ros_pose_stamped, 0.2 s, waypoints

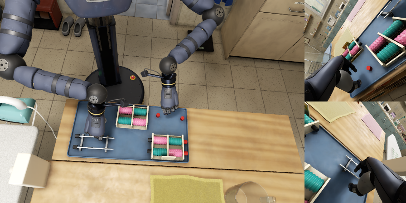R 551 -132 72, -21 -3 -98, 92 -34 -19, 23, tips 15 20 124, 15 74 125, 6 43 73, -10 41 64, -22 39 58. L 530 182 67, 8 20 -98, -93 36 0, 15, tips 15 -26 124, 15 -68 126, 7 -44 74, -10 -40 66, -22 -39 59. Camera 856 -84 937, -39 22 -89, 31 95 10
right_pose: {position: {x: 0.5506, y: -0.1323, z: 0.0716}, orientation: {x: -0.812, y: -0.574, z: 0.095, w: 0.051}}
right_gripper: {position: 0.0230}
right_thumb: {thumb_x: 0.0147, thumb_y: 0.0204, thumb_z: 0.1238}
right_index: {index_x: 0.0154, index_y: 0.0736, index_z: 0.1251}
right_middle: {middle_x: 0.0062, middle_y: 0.0431, middle_z: 0.0731}
right_ring: {ring_x: -0.0099, ring_y: 0.0410, ring_z: 0.0639}
right_little: {little_x: -0.0218, little_y: 0.0393, little_z: 0.0581}
left_pose: {position: {x: 0.5303, y: 0.1820, z: 0.0668}, orientation: {x: -0.563, y: 0.819, z: 0.062, w: 0.089}}
left_gripper: {position: 0.0150}
left_thumb: {thumb_x: 0.0147, thumb_y: -0.0257, thumb_z: 0.1242}
left_index: {index_x: 0.0152, index_y: -0.0679, index_z: 0.1256}
left_middle: {middle_x: 0.0066, middle_y: -0.0436, middle_z: 0.0741}
left_ring: {ring_x: -0.0096, ring_y: -0.0402, ring_z: 0.0658}
left_little: {little_x: -0.0215, little_y: -0.0394, little_z: 0.0593}

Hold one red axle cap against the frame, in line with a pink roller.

right_pose: {position: {x: 0.5616, y: -0.1817, z: 0.0708}, orientation: {x: -0.818, y: -0.566, z: 0.009, w: 0.107}}
right_gripper: {position: 0.0232}
right_thumb: {thumb_x: 0.0148, thumb_y: 0.0202, thumb_z: 0.1238}
right_index: {index_x: 0.0154, index_y: 0.0736, index_z: 0.1250}
right_middle: {middle_x: 0.0062, middle_y: 0.0431, middle_z: 0.0737}
right_ring: {ring_x: -0.0099, ring_y: 0.0406, ring_z: 0.0654}
right_little: {little_x: -0.0208, little_y: 0.0393, little_z: 0.0591}
left_pose: {position: {x: 0.5304, y: 0.1586, z: 0.0660}, orientation: {x: -0.550, y: 0.805, z: 0.128, w: 0.184}}
left_gripper: {position: 0.0152}
left_thumb: {thumb_x: 0.0147, thumb_y: -0.0256, thumb_z: 0.1242}
left_index: {index_x: 0.0150, index_y: -0.0682, index_z: 0.1256}
left_middle: {middle_x: 0.0065, middle_y: -0.0437, middle_z: 0.0738}
left_ring: {ring_x: -0.0096, ring_y: -0.0403, ring_z: 0.0657}
left_little: {little_x: -0.0213, little_y: -0.0396, little_z: 0.0591}
